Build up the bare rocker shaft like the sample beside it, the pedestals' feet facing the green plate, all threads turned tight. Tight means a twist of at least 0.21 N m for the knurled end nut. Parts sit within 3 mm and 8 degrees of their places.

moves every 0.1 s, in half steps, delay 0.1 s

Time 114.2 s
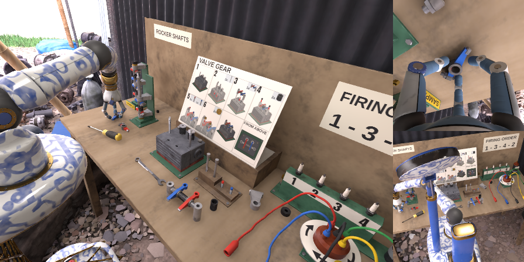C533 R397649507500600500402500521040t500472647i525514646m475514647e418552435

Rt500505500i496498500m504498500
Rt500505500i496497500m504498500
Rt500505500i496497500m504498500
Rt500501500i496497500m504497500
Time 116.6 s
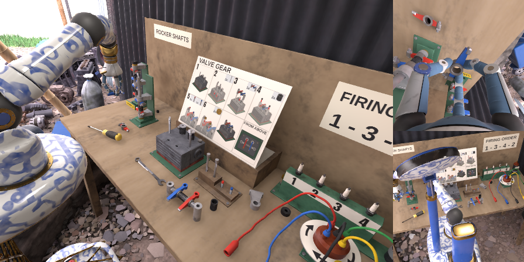C533 R404610506500600500450500587022t500478647i513509644m484510645e418527427

R540416491500590500500
R544418491498590501500
R551418491498590501500
R558418491500590500500i499492498m507487494e505482485
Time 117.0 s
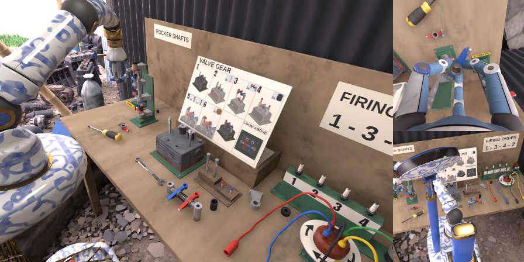C533 R412592504500600500514500599022t500478647i513509644m484509645e416520423

R572424487500590500500
R585434484500582500500
R578468485500554500500
R562502489499526498500t500517492i500491498
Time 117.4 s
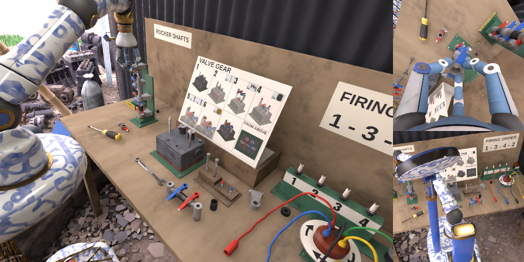C533 R428578501499600500568500573022t500478647i514508644m484509645e419518420

R534516494
R513512499
hold
hold
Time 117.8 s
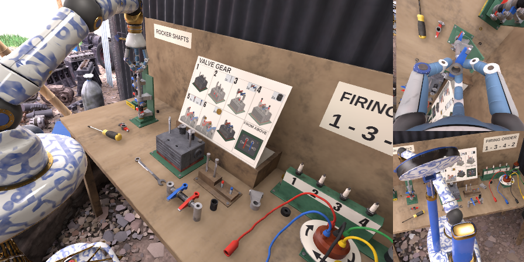C533 R434580500500600500573500568022t500478647i514508644m485509645e421520420

hold
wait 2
R499508503497504507500
R502518506496506512500
R502526506497504509500
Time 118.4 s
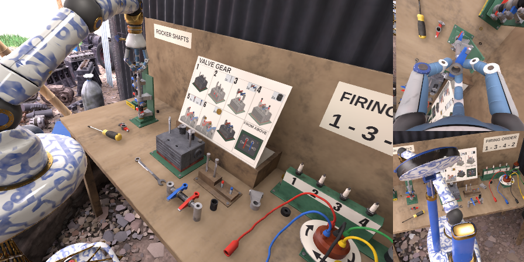C533 R434581501497600499574503567022t500478647i514508644m485509645e422523422

R500528500
R499528498
R502526499
R500530500
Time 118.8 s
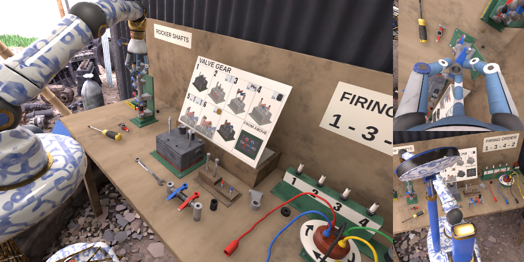C533 R434587501494600498575506566022t500478647i514508644m485509645e423525423

R500530500
R497520499i499492499m506488495
hold
R499500498
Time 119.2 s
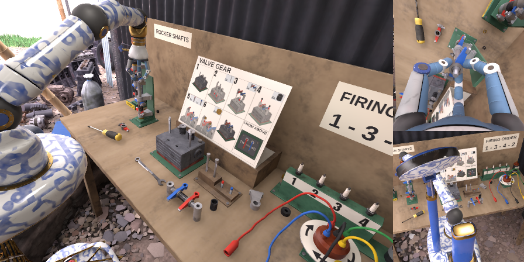C533 R435592501495600498575506566022t500478647i515508645m484509645e424525423

hold
Rt500498499i498492497
Rt500495499m504492497
R497498499t500496498
